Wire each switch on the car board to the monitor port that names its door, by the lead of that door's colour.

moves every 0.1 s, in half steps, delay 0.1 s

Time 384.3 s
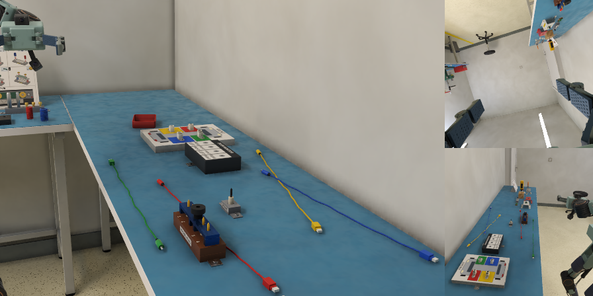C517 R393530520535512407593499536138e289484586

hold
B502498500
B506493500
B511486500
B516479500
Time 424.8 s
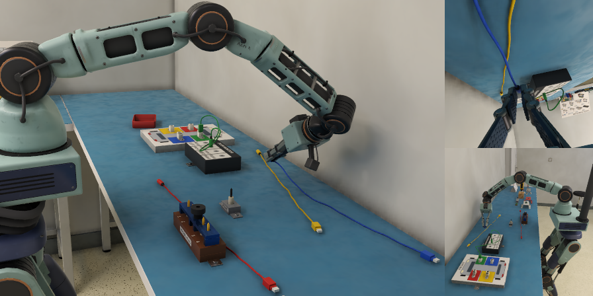C517 R538600566458558570415501448010e495513500

R470448500501520476500
R463450504498522468500
R459456503493520461500
R459464503487516458500
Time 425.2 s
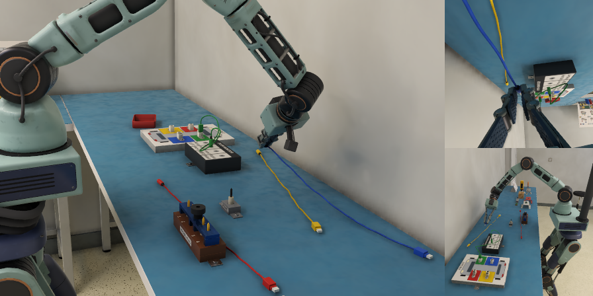C517 R530588567488565575410524464010e480481495

R461472507483510458500
R463478510477506455500
R465480510473502454500
R464482512471498456500
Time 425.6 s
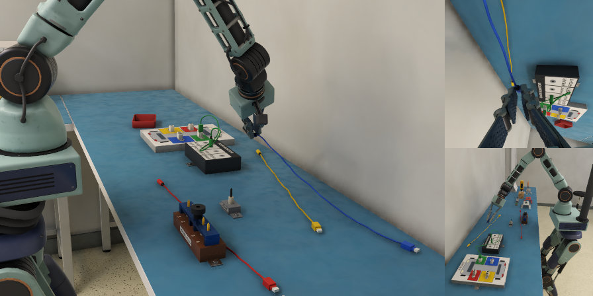C517 R523583568513574566419546464010e465466496

R468486512469494460500
R470490513467492460500
R476494511470492468500
R481498506476494481500e461488536
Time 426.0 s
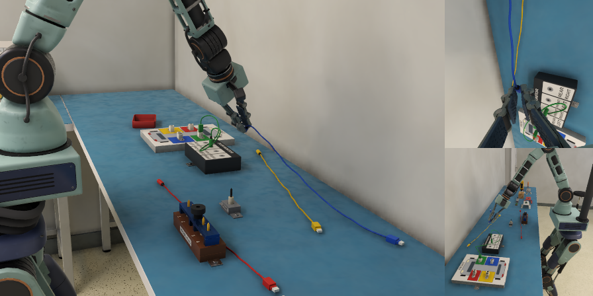C517 R515580571535580548437558449010e451457498

R487500507482494486500e453490555
R485500508482494486500e444494562
R485498508478494483500e440498561
R478498513468492478500e447500554
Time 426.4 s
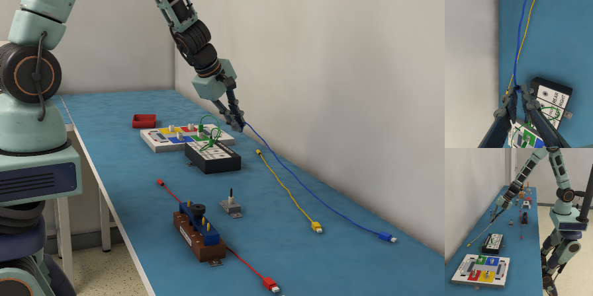C517 R512579573544582537448556436010e438455511

R472504519458490477500e464506546
R465512520448490480500e484516546
R469514522448490484500
R471524523447492490500
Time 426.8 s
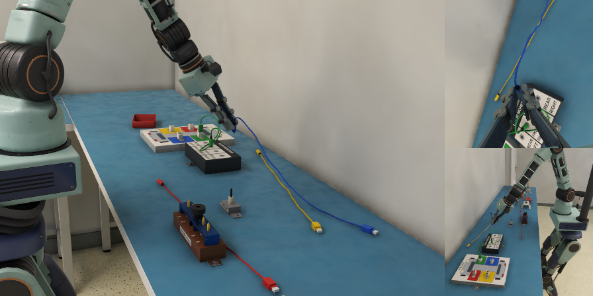C517 R506580576554583514460540418010e433456519

R475530523450496496500
R478536519456500501500
R482538514465500504500
R489540509479500506500
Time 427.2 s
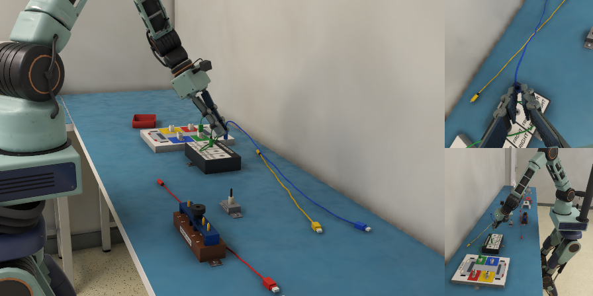C517 R500588581555582484462507408010e438469536

R493534505491500505500
R498520502
R500506500500500500500
R500500500
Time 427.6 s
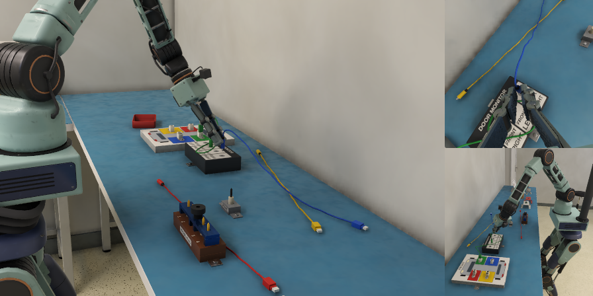C517 R499593582553582480462502408010e440472540

hold
hold
hold
R498506500
R498512500498500498500
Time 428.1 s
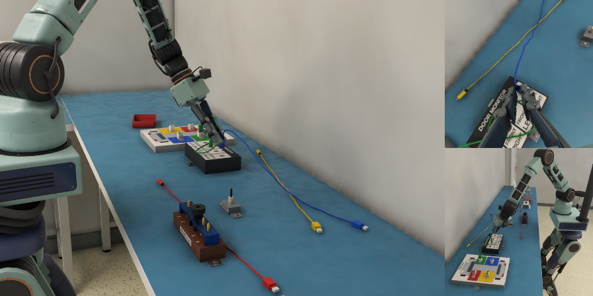C517 R499593582553582480462502408010e439472540

R498512500
R500510502
R500510500
R500510500
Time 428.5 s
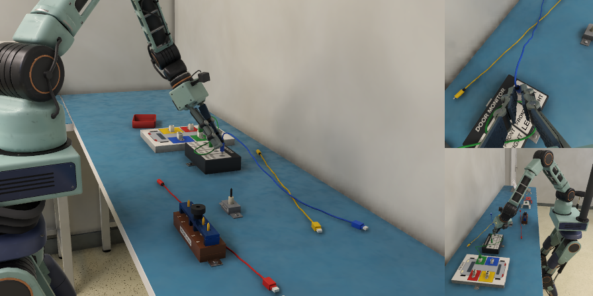C517 R499596582554582479462502408010e439474541

R500516500
R500522500
R500522500
R500522500
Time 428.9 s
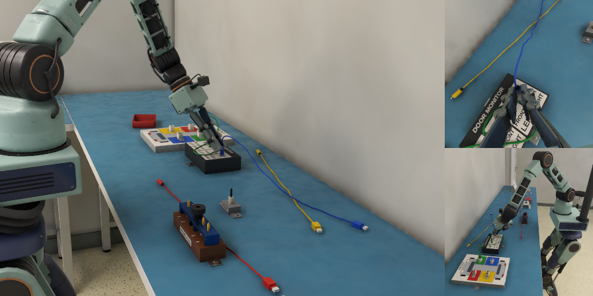C517 R499598582555581479462502408010e440476543

R500518498
hold
hold
R500506500
R500498500
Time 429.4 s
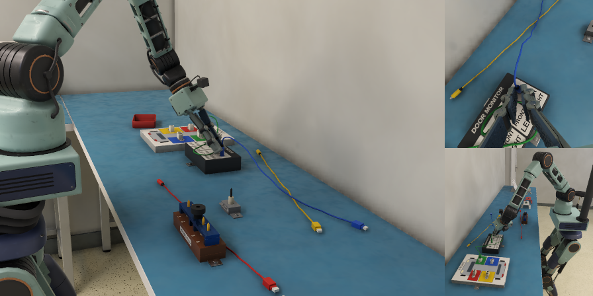C517 R499599582555581479462502408010e440476544

hold
R500496498
hold
hold
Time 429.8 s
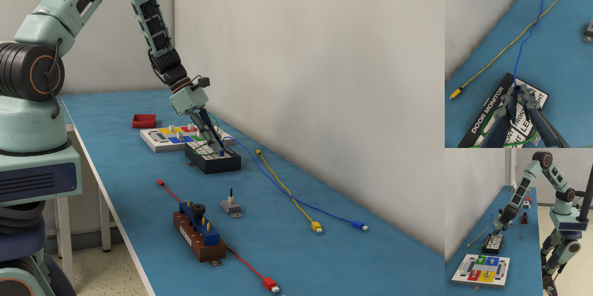C517 R499599582554582479462502407010e440476543

R500498500500500500517
hold
hold
R500500500
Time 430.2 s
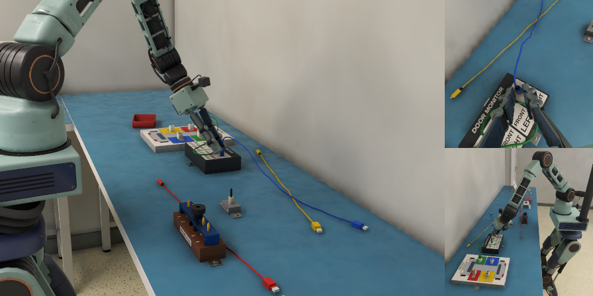C517 R499599582554582480462502407024e440476543

R496494502e490496501
R487482505
R477462509
R466444514
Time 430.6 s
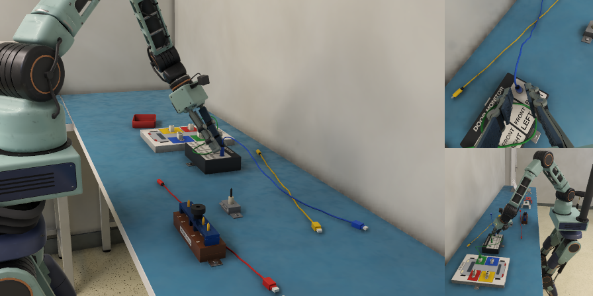C517 R498597582554582480462502407028e438474542

R462430516
R464424516
R477440509
R491474505
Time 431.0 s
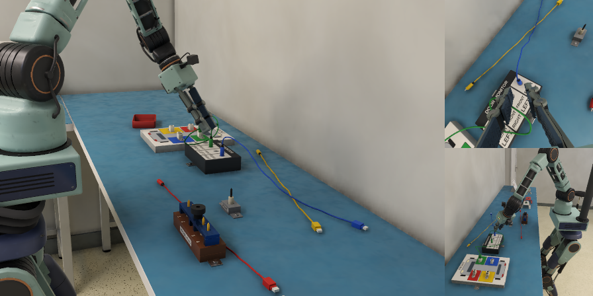C517 R490582585554582480462502407028e434467536

hold
R502502500
hold
hold
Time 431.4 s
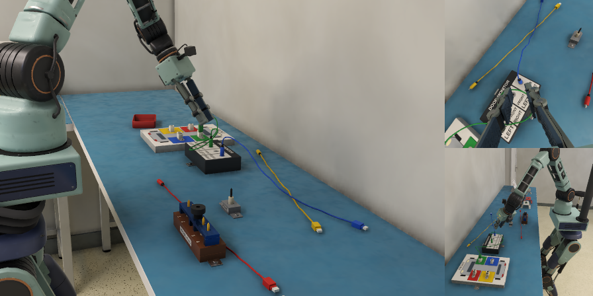C517 R489579586554582480462502407028e433466535

R508498485493490493505
R518496468486476486500
R523496456480462481500
R528496451475452477500
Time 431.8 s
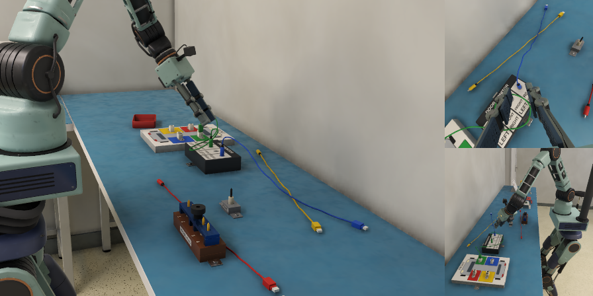C517 R491578582560578480470499405033e432465534

R533496444473448477500
R535498440470446480500
R542498433472444485500
R547498425471442488500
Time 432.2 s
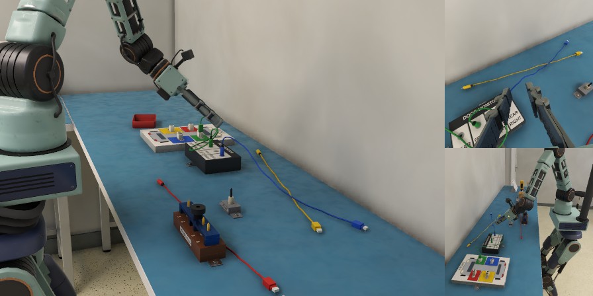C517 R499578569579562496512478403033e428459528

R550498421476446495500
R552500422480450502500
R554502420479454508500
R558504418478458513500
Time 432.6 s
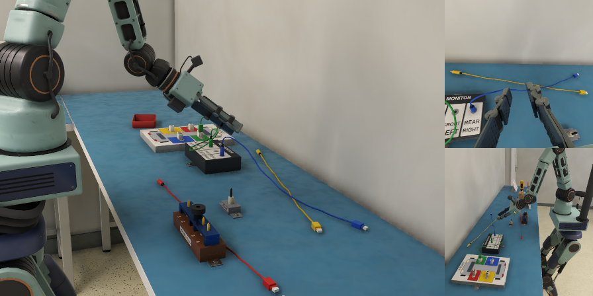C517 R510577554579559515543463418033e431455518

R560504419472458517500
R558504422463458520500
R555504426455458519500
R550506434449460518500
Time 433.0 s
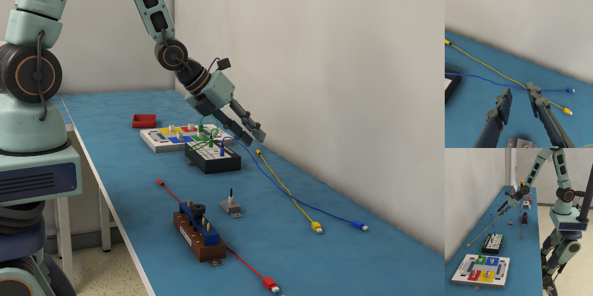C517 R524578534563575523573453451033e438452500

R543510445448464516500
R538510456446466514500
R533510464444468511500
R530510465442470509500
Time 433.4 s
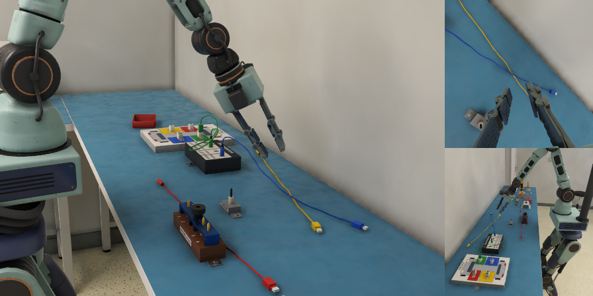C517 R534580522549587505587451493033e442455508

R528512469443474507500
R525516473443474505500
R525518475441474505500
R523518477443478503500
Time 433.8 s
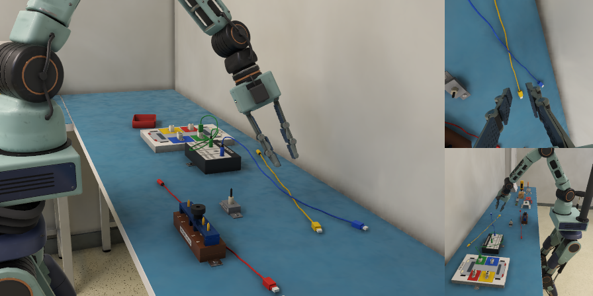C517 R539583516546587481588460527033e445462521

R523522477443478501500
R521526476443478501500
R519530474443480501500
R519534474452482500500
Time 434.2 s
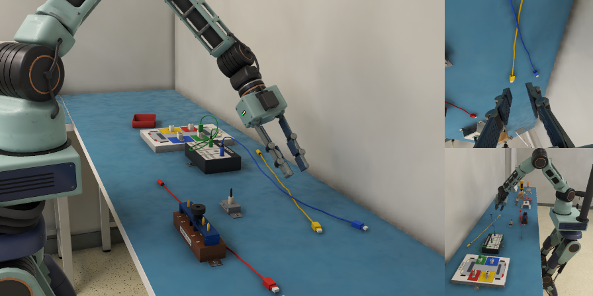C517 R544588510549573453581480555033e446477541

R519536476464488500500
R517536478480496500500
R510530483492500501500
R505516491
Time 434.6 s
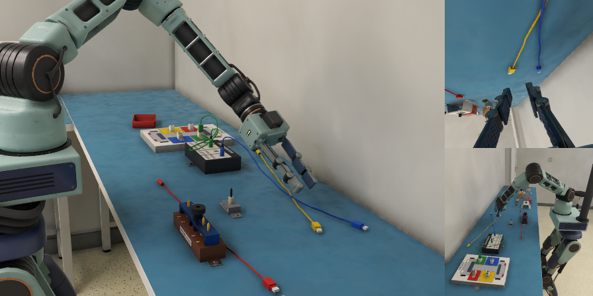C517 R549597504554558439576498565033e448497554

hold
hold
hold
hold
R523504497
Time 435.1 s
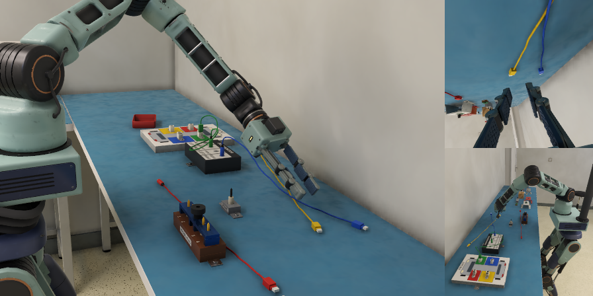C517 R549598503553558439576499565033e449497554

R551508492500498500500
R574516491500494500500
R586524490500492500500
R584536488500492500500
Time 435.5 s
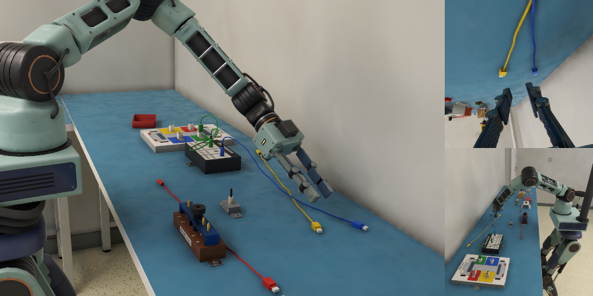C517 R561601502555558440575499567033e460503550

R574548485
R550546486500496498500
R525536491
R511522495
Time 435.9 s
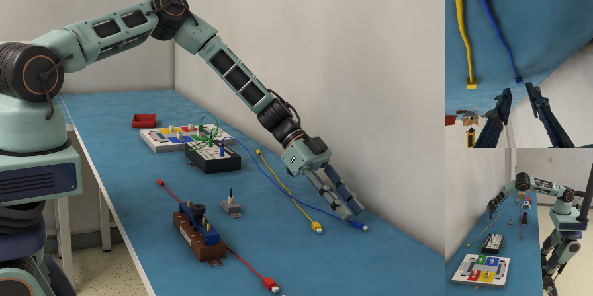C517 R574609499556558441573499568033e468512547

R506514497
R504508498
hold
hold
